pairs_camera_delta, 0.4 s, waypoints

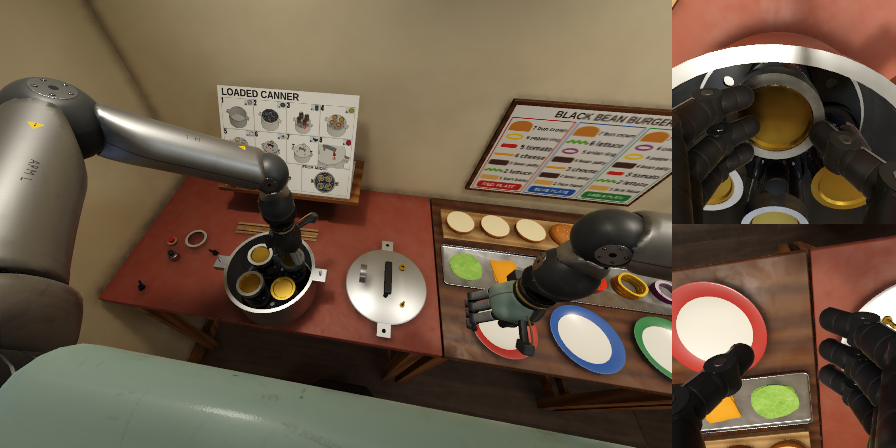R 340 211 574, 0 59 80, -98 -18 13, 45, tips 0 -30 145, 23 32 147, 0 32 147, -23 33 147. L -126 93 740, 0 59 80, 55 67 -50, 33, tips 0 27 143, 23 -29 145, 0 -25 146, -23 -29 145. Base. Camera 1595, 0 -60 -80

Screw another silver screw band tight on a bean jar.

R: position x=+0 y=-1 z=+1 rotation rx=-0.1 ry=+0.1 rz=+0.0 grip=+1 thumb thumb_x=+0 thumb_y=+0 thumb_z=+0 index index_x=+0 index_y=+0 index_z=+0 middle middle_x=+0 middle_y=+0 middle_z=-1 ring ring_x=+0 ring_y=+1 ring_z=+0 | L: position x=-3 y=+7 z=+8 rotation rx=+0.1 ry=+3.5 rz=+5.2 grip=-5 thumb thumb_x=+0 thumb_y=-4 thumb_z=+1 index index_x=+0 index_y=+3 index_z=+1 middle middle_x=+0 middle_y=+0 middle_z=-1 ring ring_x=+0 ring_y=+2 ring_z=+1 | base forward=+0 left=+0 turn_left=+0.0
